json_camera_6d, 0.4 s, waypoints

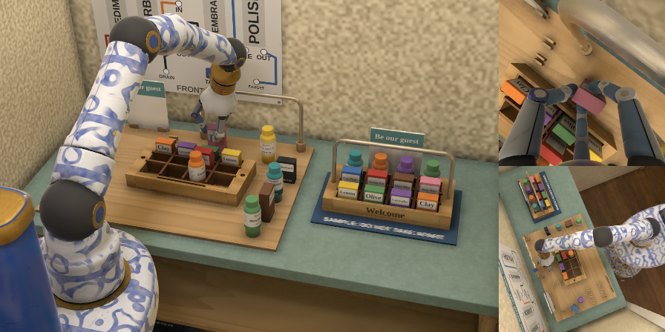R -94 -88 1867, -20 65 73, 96 29 1, 20, tips 0 -15 145, 18 10 146, -16 9 146. Base. Camera 1091, -3 -81 -58
{"arm": {"position": [-0.094, -0.088, 1.867], "rotation": [0.210, -0.699, 0.684, 0.956, 0.293, 0.005], "gripper": 0.020, "thumb": [0.000, -0.015, 0.145], "index": [0.018, 0.010, 0.146], "middle": [-0.016, 0.009, 0.146]}, "base": [0.000, 0.000, 0.000]}

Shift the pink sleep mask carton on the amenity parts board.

{"arm": {"position": [-0.094, -0.087, 1.868], "rotation": [0.210, -0.699, 0.684, 0.956, 0.292, 0.005], "gripper": 0.026, "thumb": [0.000, -0.019, 0.145], "index": [0.020, 0.011, 0.146], "middle": [-0.019, 0.011, 0.146]}, "base": [0.000, 0.000, 0.000]}
